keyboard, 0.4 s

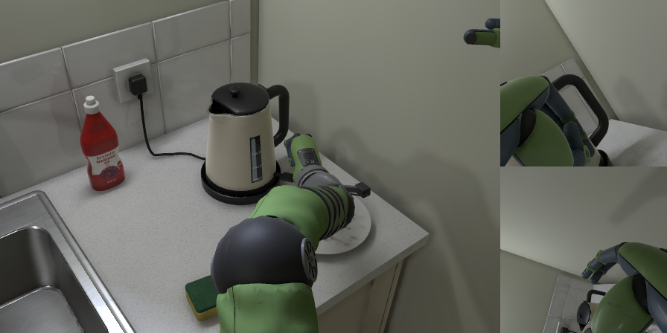R 269 271 569, -85 11 52, 52 32 79, 118, tips 15 -28 141, 23 110 144, 6 110 144. L 94 712 880, -17 72 67, 18 69 -70, 0, tips 22 -48 91, 15 -41 144, 6 -34 81. Camera 800, 0 63 77, 100 0 0

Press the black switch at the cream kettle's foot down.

L> a3 f25 w5
